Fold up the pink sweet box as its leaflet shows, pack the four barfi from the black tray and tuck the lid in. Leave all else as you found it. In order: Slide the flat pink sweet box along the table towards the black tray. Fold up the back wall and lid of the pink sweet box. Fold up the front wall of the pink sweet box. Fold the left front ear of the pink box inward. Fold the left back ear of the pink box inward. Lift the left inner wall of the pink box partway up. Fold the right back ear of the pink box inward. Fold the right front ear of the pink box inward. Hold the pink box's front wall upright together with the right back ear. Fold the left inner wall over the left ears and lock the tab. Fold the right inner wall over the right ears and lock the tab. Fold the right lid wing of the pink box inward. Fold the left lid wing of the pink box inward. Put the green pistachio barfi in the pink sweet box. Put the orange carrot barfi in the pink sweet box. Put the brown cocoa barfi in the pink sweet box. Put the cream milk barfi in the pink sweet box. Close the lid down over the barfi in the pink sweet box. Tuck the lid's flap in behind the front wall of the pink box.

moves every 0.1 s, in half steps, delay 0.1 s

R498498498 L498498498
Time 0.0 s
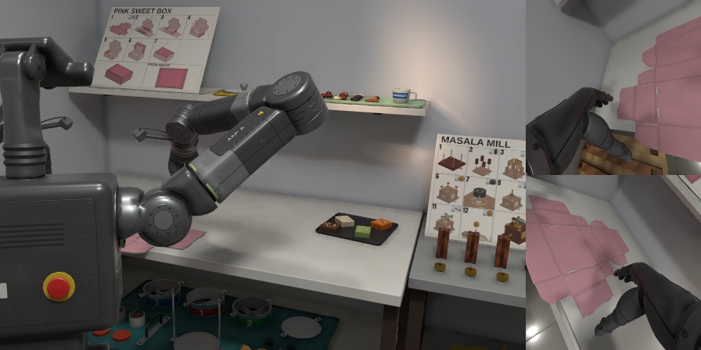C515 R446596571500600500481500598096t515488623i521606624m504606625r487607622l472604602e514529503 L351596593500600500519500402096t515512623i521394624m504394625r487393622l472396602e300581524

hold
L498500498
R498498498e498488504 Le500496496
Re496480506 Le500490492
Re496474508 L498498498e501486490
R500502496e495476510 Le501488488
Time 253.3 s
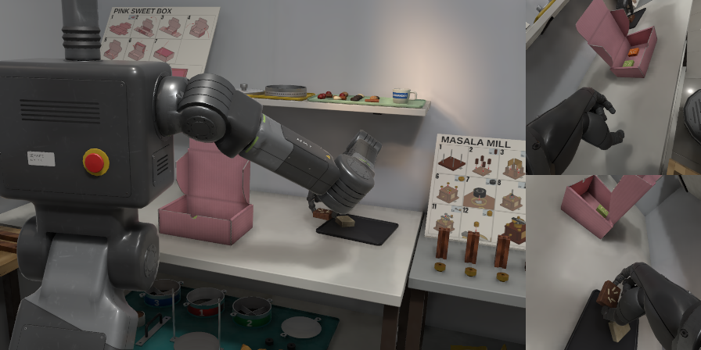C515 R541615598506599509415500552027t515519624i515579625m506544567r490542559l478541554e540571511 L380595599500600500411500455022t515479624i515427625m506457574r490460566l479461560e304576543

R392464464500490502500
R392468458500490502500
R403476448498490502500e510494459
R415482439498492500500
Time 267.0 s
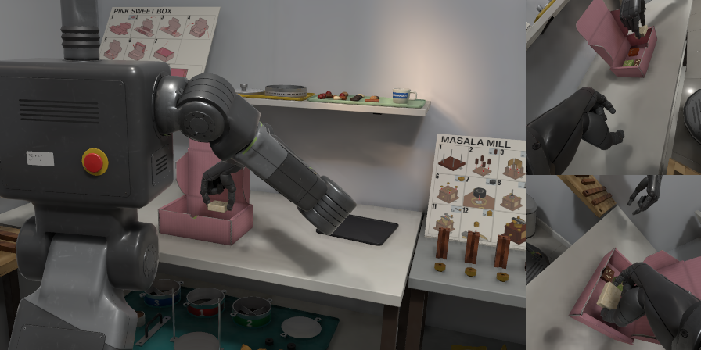C515 R469608583504599509407500537029t516516624i515575625m506544567r490541559l478540553e531583512 L380595599500600500411500455022t515479624i515427625m506457574r490460566l479461560e304575543

R495582510
R500570502
R500548500
R500528498
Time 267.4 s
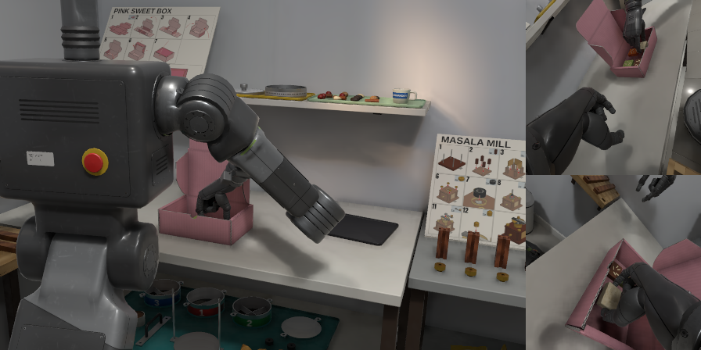C515 R467623587504600509407500537029t516516624i515575625m506544567r490541559l478540553e526588511 L380595599500600500411500455022t515479624i515427625m506457574r490460566l479461560e304575542

R502512498
hold
hold
Rt500504500i501496500
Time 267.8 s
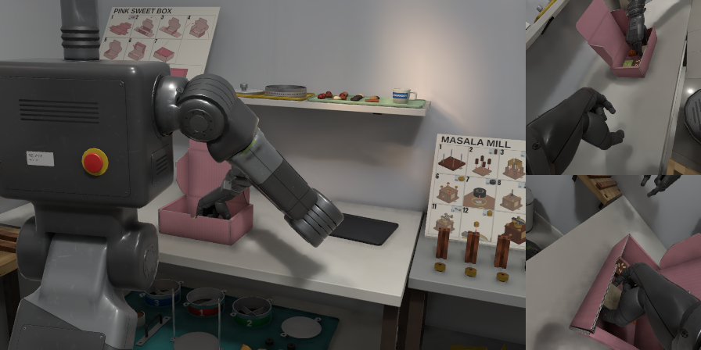C515 R467627587504599510407500537029t516516624i515575625m506544567r490541559l478540553e526589510 L380595598500600500411500455022t515479624i515427625m506457574r490460566l479461560e304575542

Rt500501500i500499500
Rt500499500i500501500
Rt500499500i500501500
Rt500498500i500502500
Rt500498500i500503500
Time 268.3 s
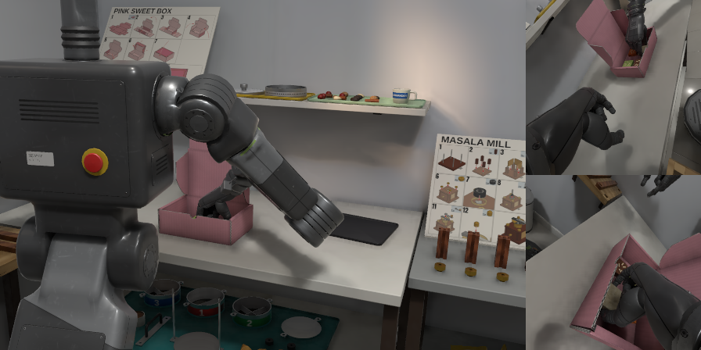C515 R467627587504599510407500537032t515514624i515576625m506544567r490541559l478540553e526589510 L380595598500600500411500455022t515479624i515427625m506457574r490460566l479461560e304575542

Rt500496500i500504500
Ri500505500
Rt500498500
Rt500501500i500504500
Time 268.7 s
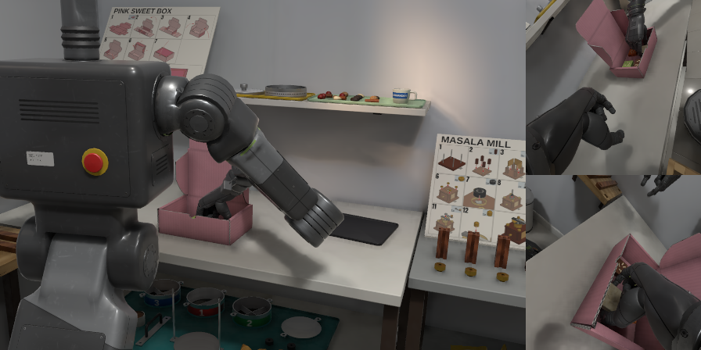C515 R467627587504599510407500537037t515510624i515580625m506544567r490541559l478540553e526589510 L380595598500600500411500455022t515479624i515427625m506457574r490460566l479461560e304575542

R500498500t500501500
R500488500
R500474500i500501500
R500440498i500499500m500500503r500500502l500500502
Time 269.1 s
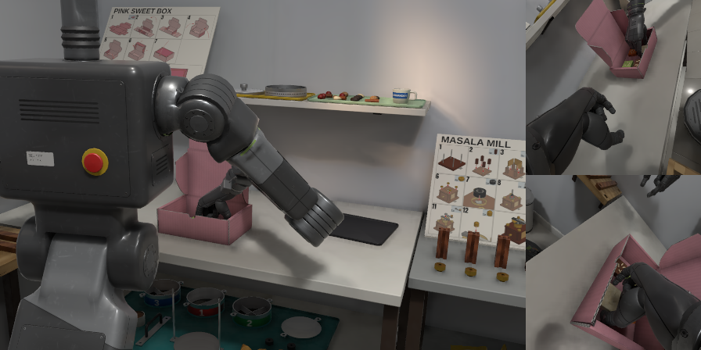C515 R467626587504599509407500537038t515511624i515583625m506544567r490541559l478540553e526589510 L380595599500600500411500455022t515479624i515427625m506457574r490460566l479461560e304575542

R502412494m500500505r500499505
R513406483m500500506
R528422468r500499504l500500502
R559454453r500500502
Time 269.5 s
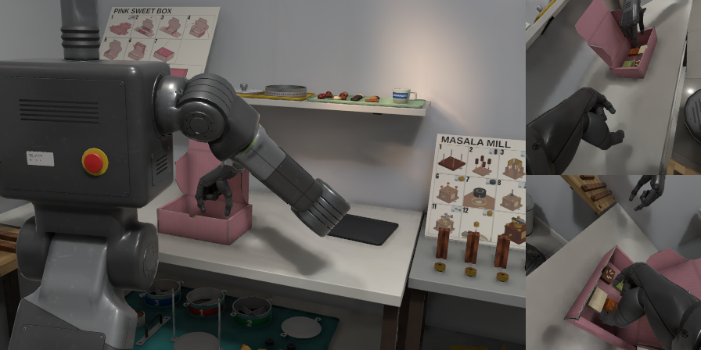C515 R469610584504599510407500537037t515511624i515582625m506543572r490540564l478540555e529585512 L380595599500600500411500455022t515479624i515427625m506457574r490460566l479461560e304575542

R585478447m500500501r500500502l500500502
R601492450500502500500m500500501e555452413
R601490456l501500501e547448417
R600488466502504498500l501500501
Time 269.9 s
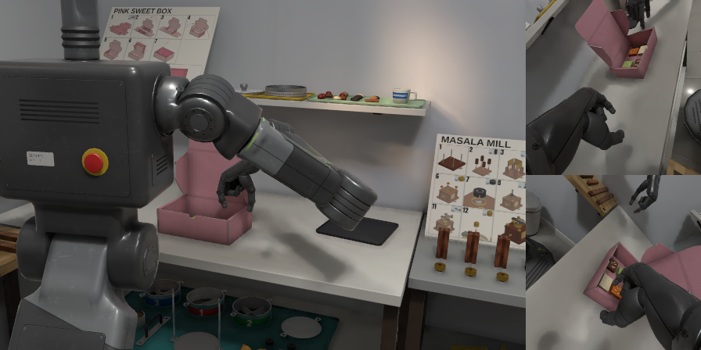C515 R485605575504599510407500538037t515511624i515582625m506544574r490540566l478540558e540576499 L380595598500600500411500455022t515479624i515427625m506457574r490460566l479461560e304575542

R596486475504506496500
R561490487l500499501
R524494495
R500498500500500500500
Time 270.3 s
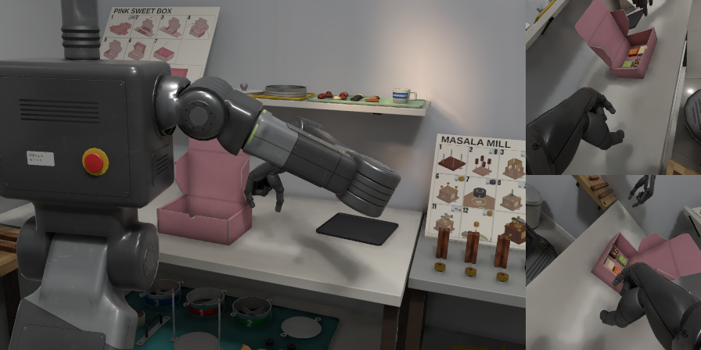C515 R501603570506599512408500540037t515511624i515582625m506544574r490540566l478540559e547565486 L380595598500600500411500455022t515479624i515427625m506457574r490460566l479461560e304575542

Rl501500501
hold
Lt500501501i500499501m500500501
Lt500508502i501491502m500501510r500501505l500501501
Lt500519501i502483501m498487533r499499525l502503513
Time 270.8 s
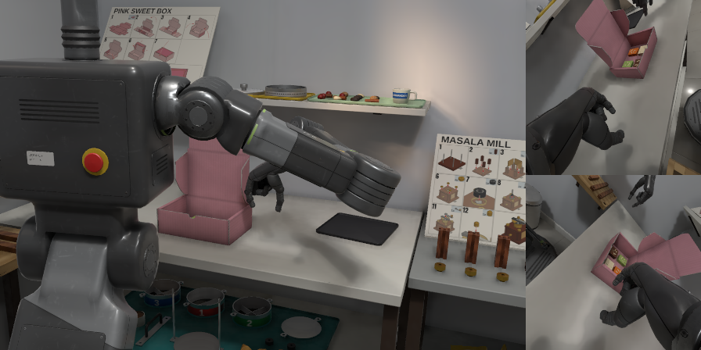C515 R501603570506599512408500540037t515511624i515582625m506544574r490540566l479539560e547564486 L380595598500600500411500455022t515479624i515426626m506457574r490460566l479461560e304575542

Lt500527499i504475499m497458547r496473550l499491538
Lt500525497i505479498m498445538r497442548l493458546
Li504487498m500456516r499442527l491438528
Li502494498m501477501r501460504l492449505
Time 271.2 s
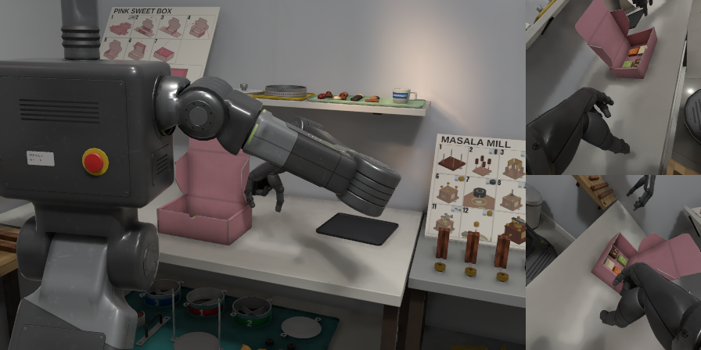C515 R501603570506599512408500540037t515511624i515582625m506544574r490540566l479539560e547564486 L380595598500600500411500455080t515506625i519400626m503421623r487435617l477451600e304575542

Lm500488499r501483498l499473493
Lr500492499l501489495
R508500508498508502500t500495500i501506500 L520486497500502500500
R521500521492520506500t500489500i501512500 L558462495502508500500
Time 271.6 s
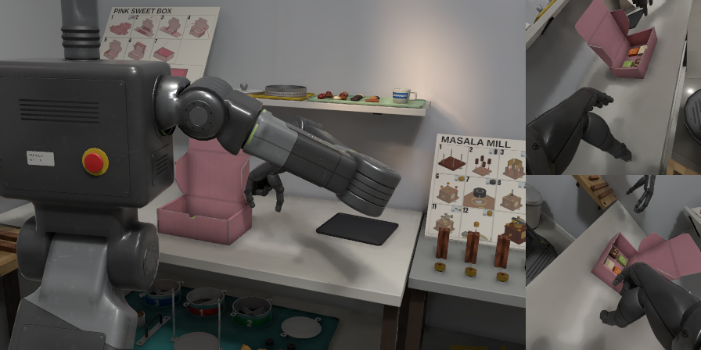C515 R501603570506599512408500540037t515511624i515582625m506544574r490540566l479539560e547564486 L380595598500600500411500455096t514512623i521398625m504395625r488394622l471398603e304575542

R528500532485528511500t500484500i500516500 L590444495504512500500
R530500538483532513500t500483499i500513500 L602438498504514500500
R528500540483532513500t500487498i500512498 L602440500502514498500
R524498539483530513500 L602444502502514498500
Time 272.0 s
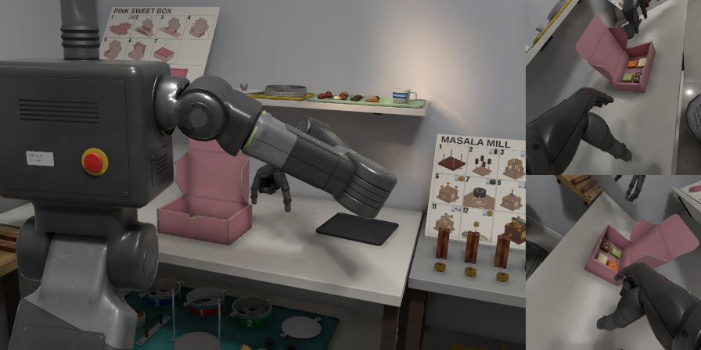C515 R505603575501600503417499555062t515494624i515599625m506544574r490540566l479539560e546566490 L396586598500600502408501461096t515512623i521399626m504394625r488393622l472396602e315577556

R520498537481528513500i500503499 L600446504504514498500
R518498537483526513500t500499500 L598448506506514498500
R516498539483526515500 L598450508504516498500
R512500539483526517500 L598454512504516498500
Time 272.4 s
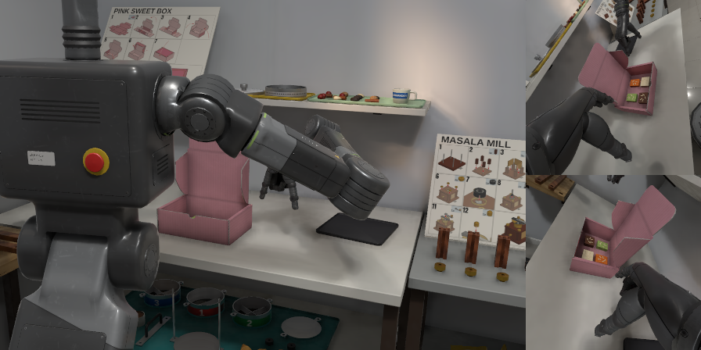C515 R510603583490599491430499571072t515487623i515605624m506544574r490540566l479539560e544569497 L417575599501600505404502471096t515512623i521399626m504394625r488393622l472396602e334574571

R502502542483524517500 L597456514506516498500
R487504549483524519500 L599456518506516498500
R469506556485522521500 L603456520506518496500
R452508561487522523500 L603456526508518496500e582440531
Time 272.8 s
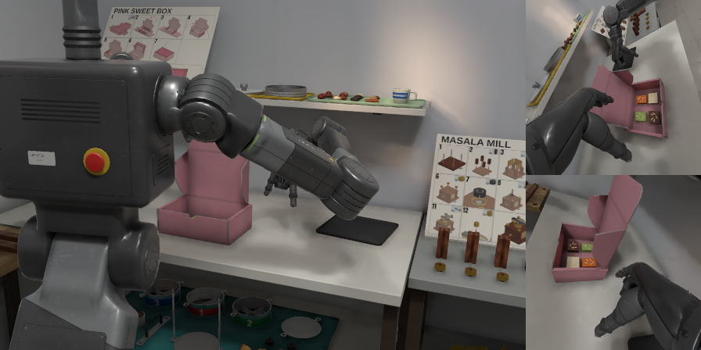C515 R510604592475595482443501582072t515488623i515605624m506544574r490540566l479539560e540573507 L438566602502600508402503482096t515512623i521399626m504394625r488393622l472396602e354566581

R440510565487522525500 L602460530508518496500e579434524
R430512568486522527500 L600464534508518498500
R436510561491518524500 L598474536506518498500
R454508539493512516500 L592486537504516496500e580446501
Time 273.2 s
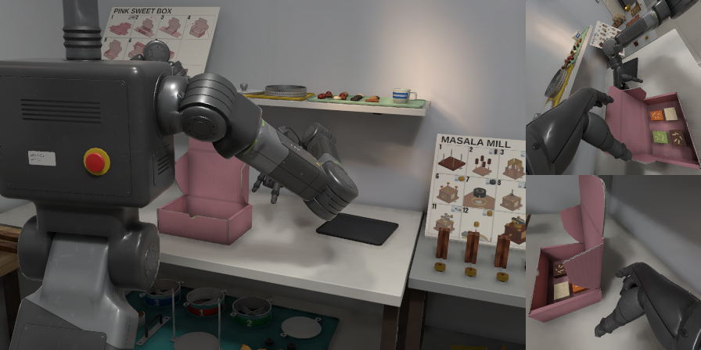C515 R499606605455586478456501590072t515488623i515606624m506544574r490540566l479539560e532578519 L459558608504599512400504495096t515512623i521399626m504394625r488393622l472396602e372554586

R475502519498508508500 L586496537502514496500e566440498
R488498505 L576500538502512498500e560430495
L552514533502508498500e542444496
L527536524e514474499
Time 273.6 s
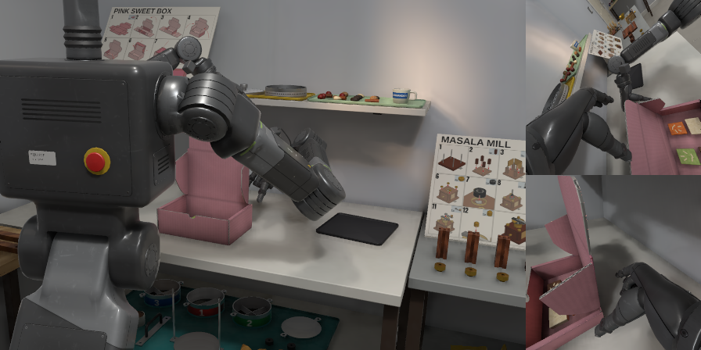C515 R492608611447582478462501593072t515488623i515606624m506544574r490540566l479539560e528580523 L478557616505599513400504506096t515512623i521399626m504394625r488393622l472396602e387541585

L505542514e496498502
L494526508
R498496500
hold
